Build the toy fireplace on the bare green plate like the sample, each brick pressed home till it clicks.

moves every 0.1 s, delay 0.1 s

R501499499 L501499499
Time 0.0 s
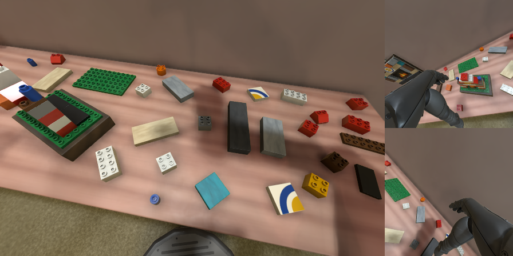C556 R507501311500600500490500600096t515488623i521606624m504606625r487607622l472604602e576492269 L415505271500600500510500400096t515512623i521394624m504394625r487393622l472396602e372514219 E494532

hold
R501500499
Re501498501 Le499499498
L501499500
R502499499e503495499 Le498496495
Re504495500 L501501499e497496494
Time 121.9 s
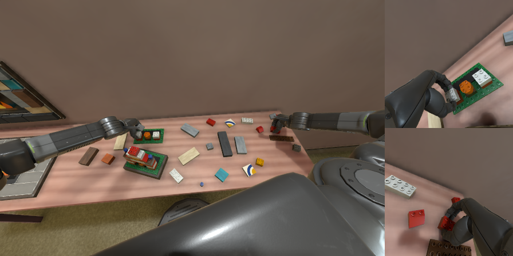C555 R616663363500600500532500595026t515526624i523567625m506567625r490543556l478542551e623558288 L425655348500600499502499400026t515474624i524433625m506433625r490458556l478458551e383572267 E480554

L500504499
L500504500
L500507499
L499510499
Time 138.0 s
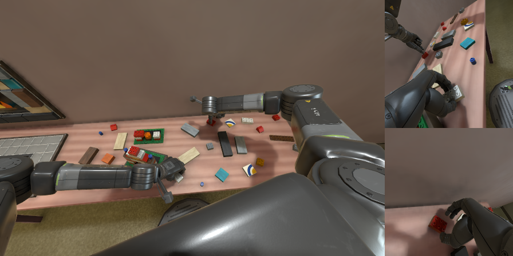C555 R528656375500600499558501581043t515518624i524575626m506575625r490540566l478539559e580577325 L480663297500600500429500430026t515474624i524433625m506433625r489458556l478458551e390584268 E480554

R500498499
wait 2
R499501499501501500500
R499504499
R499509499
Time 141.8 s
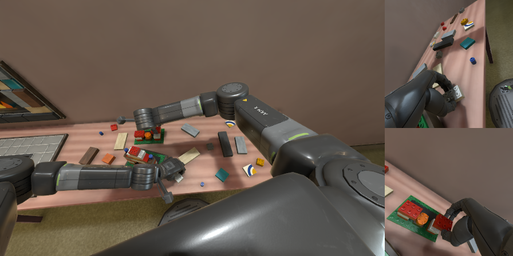C555 R452646350501600499498501600026t515524624i524565626m506566625r490542556l478541551e530578328 L480663297500600500429500430026t514474624i524433625m506433625r489458556l478458551e391584268 E480554

R499507499
R500502499 Lt503479494
hold
hold
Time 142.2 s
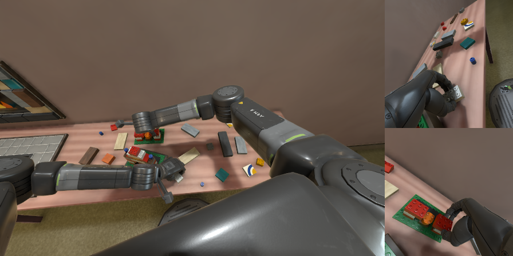C555 R450649349501600499497501600026t515524624i524565626m506566625r490542556l478541551e528580327 L480663297500600500429500430026t514474624i524433625m506433625r489458556l478458551e391584268 E480554

hold
R501499500
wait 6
R502499499
hold
hold
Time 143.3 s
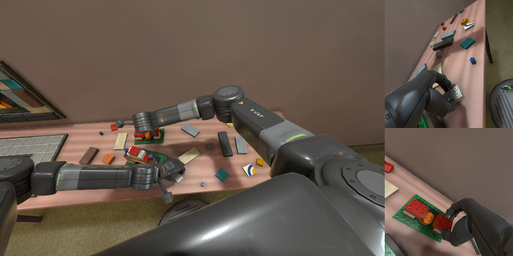C555 R450649349501600499497501600026t515524624i524565626m506566625r490542556l478541551e528580327 L480663297500600500429500430026t514474624i524433625m506433625r489458556l478458551e391584268 E480554

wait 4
R501501500
R500503501501500501500
R500503500
R501503499
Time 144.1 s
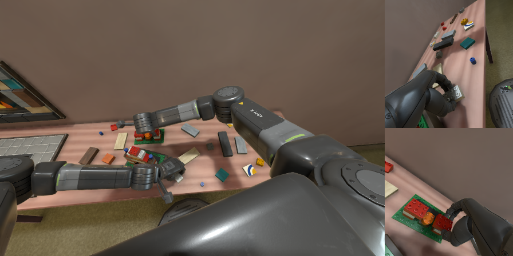C555 R450650350500600499497501600026t515524624i524565626m506566625r490542556l478541551e528581327 L480663297500600500429500430026t514474624i524433625m506433625r489458556l478458551e391584268 E480554

R501502499
R501501500
hold
Lt504479494
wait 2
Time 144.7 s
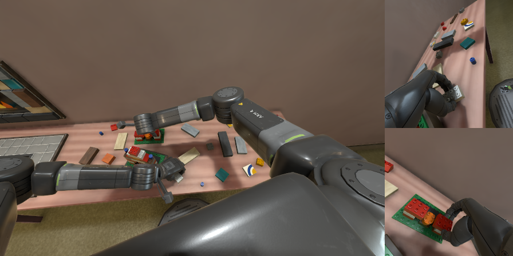C555 R450651350500600499497501600026t515524624i524565626m506566625r490542556l478541551e528581327 L480663297500600500429500430026t514474624i524433625m506433625r489458556l478458551e391584268 E480554

hold
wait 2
R501502499t503525492i497486495m500490496r500501500
R501504499t504526492
R501506499
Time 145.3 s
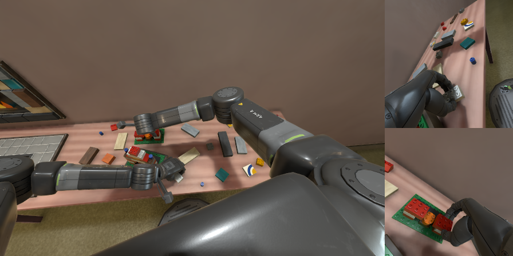C555 R450651350500600500497500600026t514524624i523565625m506566625r490542556l478541551e528581327 L480663297500600500429500430027t515474624i524433625m507433625r489458556l478458551e391584268 E480554

R501509499
R502510499
R501509499
R501510499
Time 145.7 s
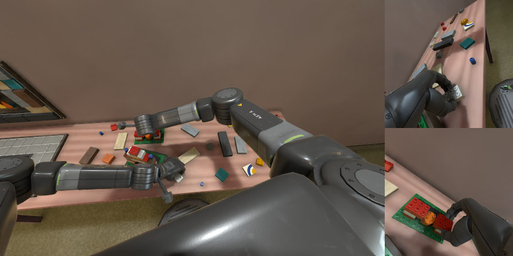C555 R450652350499600500497500600026t514524624i523565625m507565624r490543556l478541551e527582327 L480663297500600500429500430027t515474624i524433625m507433625r489458556l478458551e391584269 E480554

hold
hold
hold
R502503499t501513497i500493498m500495498
R502499499t500501500i500499500m500499500
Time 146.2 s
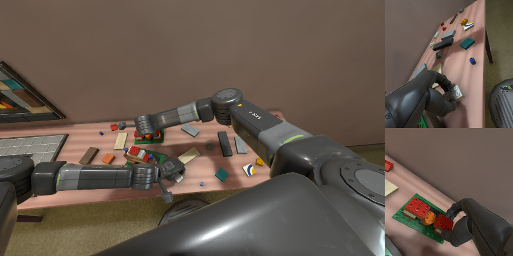C555 R450653351499600500497500600026t514524624i523564625m507565624r490543556l478541551e527582327 L480663297500600500429500430027t515474624i524433625m507433625r489458556l478458551e391584269 E480554

R501498499t500499500i500501500m500501500
R501498499t500499500i499501500m500501500
R501492499t500499500i500502500m500502500
R504486499500501500500t500498500i500502500m500503500
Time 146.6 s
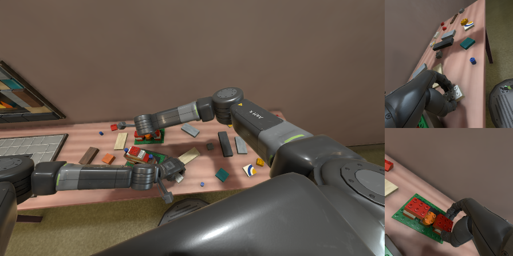C555 R450652350500600499497501600030t514521624i523567625m507567624r490543556l478541551e528581327 L480663297500600500429500430027t516474624i524433625m507433625r489458556l478458551e391584268 E480554

R512482498500504500500t500494500i500508500m500507500r500499502l500499501
R522482497500507500500t501496500i500508500m500507501r500498506l501498505 L500498500
R537484497500511500500t501498500 L500490501
R549488496500515500500i501502500 L501481504500499500500
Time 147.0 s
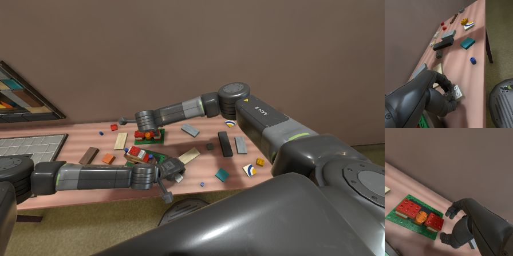C555 R457645349500600500504500600042t515517624i523574625m507574625r490541560l479540555e532578329 L480663297500600500429500430027t516474624i524433625m507433625r489458556l478458551e391584268 E480554

R556491495500518500500t500501500r500500502l500500502e541503504 L500475512500496500500e498482508
R558494494500518500500r500500502e540498504 L497475521500492500500e500481509
R559498494499518500500r500500502l500500502e539491503 L494476531500489500500e501482509
R558499494499518500500r500500502e537486503 L490478538500486500500e502484508
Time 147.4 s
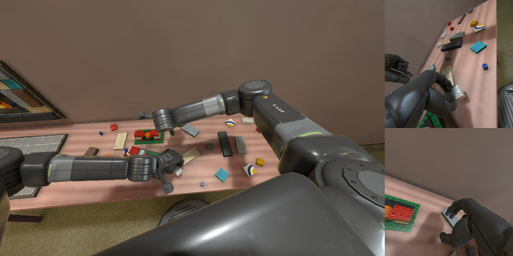C555 R480642347499600500528500596042t515518624i524575625m507575625r490541564l478539557e548577331 L479653303500600500435500424027t516474624i524433625m507433625r489458556l478458551e390577271 E480554

R559501494500519499500r500500502l500500502e537486500 L486480542500484500500e502486507
R558502494500518499500 L483483541501484500500e501488505
R558502494499518499500 L479484540501484501500
R559504493499519499500l501500500 L476486538501483501500
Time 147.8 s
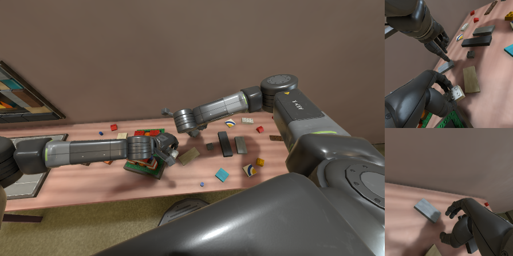C555 R504643345499600500553501585042t515518624i524575625m507575625r490541566l478539559e564573331 L472645321500600500454500411027t516474624i524433625m507433625r489458556l478458551e391571273 E480554

R558504493500519500500 L473488534500483500500
R557504494500518500500 L470490532500483500500
R557504494500518499500 L466491529501483500500e496493498
R557505494500518499500 L464493527501484500500t501479494e496493498
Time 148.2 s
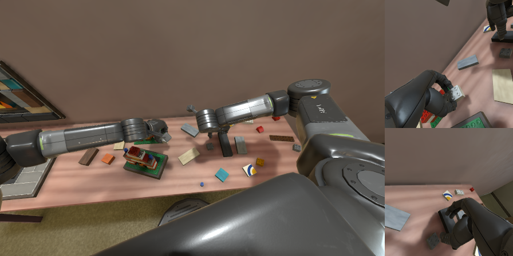C555 R529645343498600500574501568042t515518624i524575625m507575625r490541566l479539559e583572325 L460641336499600500477500403027t516474624i524433625m507433625r489458556l478458551e389568274 E480554

R558505494500518499500 L461497524501484500500
R557505494500518499500 L462500520501485501500
R556505493500518500500 L467504515501487501500
R556505493500518500500 L475507510500491500500
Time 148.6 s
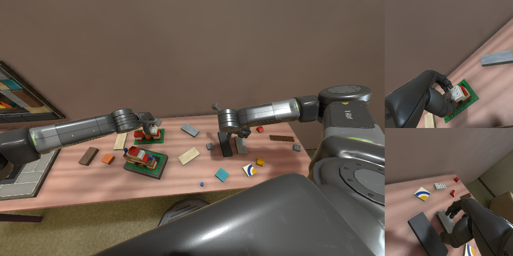C555 R553647341499600500589501546042t515518624i524575625m507575625r490541566l479539559e599570315 L445640346499600501499501400026t515474624i524433625m507433625r489458556l478458551e387567272 E480554

R558505493499518499500 L484510505500494500500
R557505494500518499500 L492510502
R557505494500518500500 L497507500
R557505494500519500500
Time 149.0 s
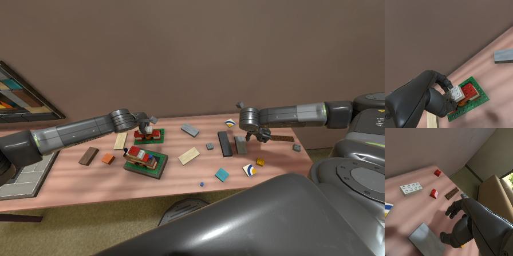C555 R578650338499600500598501521042t515518624i524575625m507575625r490541566l479539559e612565303 L439644349499600501507501400026t515474624i524433625m507433625r489458556l478458551e387570271 E480554

R556504494500518500500
R557504494500518499500
R557504494500518499500
R556505494500518499500
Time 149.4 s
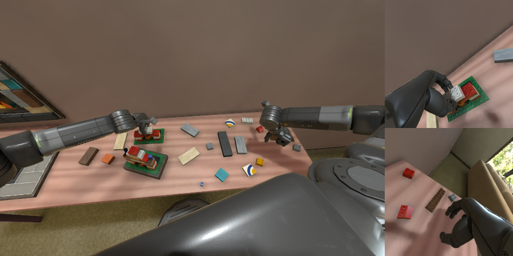C555 R602653336499600500600501493042t515518624i524575625m507575625r490541566l479539559e620560292 L439644349499600501507501400026t515474624i524433625m507433625r489458556l478458551e387570271 E480554

R556504494500518500500
R557503494500518500500
R551502494501516499500
R543503495501513499500
